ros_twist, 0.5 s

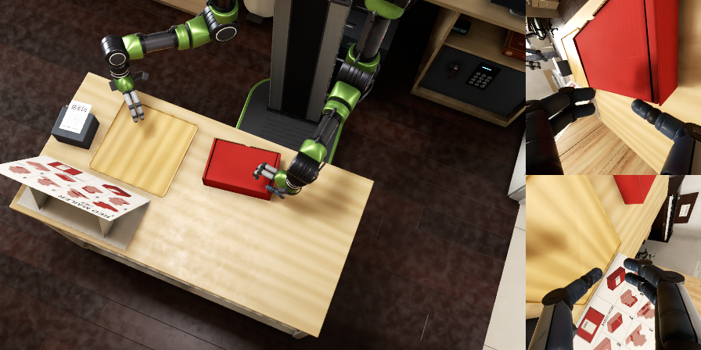R 425 -442 933, 60 50 -63, 36 53 77, 30, tips 0 -24 146, 12 23 146, -12 23 147. L 495 23 894, -2 -75 -66, 26 63 -73, 45, tips 0 31 129, 12 -30 130, -12 -30 131. Base. Camera 1019 182 2548, -31 -9 -95, -32 95 1

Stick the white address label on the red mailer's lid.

right_twist: {linear: {x: -0.101, y: -0.251, z: -0.072}, angular: {x: 0.31, y: -0.32, z: -0.84}}
right_gripper: {position: 0.030}
right_thumb: {thumb_x: 0.000, thumb_y: 0.000, thumb_z: 0.000}
right_index: {index_x: 0.000, index_y: 0.000, index_z: 0.000}
right_middle: {middle_x: 0.000, middle_y: 0.000, middle_z: 0.000}
left_twist: {linear: {x: -0.029, y: -0.015, z: -0.001}, angular: {x: 0.18, y: -0.05, z: -0.12}}
left_gripper: {position: 0.045}
left_thumb: {thumb_x: 0.000, thumb_y: 0.000, thumb_z: 0.000}
left_index: {index_x: 0.000, index_y: 0.000, index_z: 0.000}
left_middle: {middle_x: 0.000, middle_y: 0.000, middle_z: 0.000}
cmd_vel: {linear: {x: 0.000, y: 0.000}, angular: {z: 0.000}}
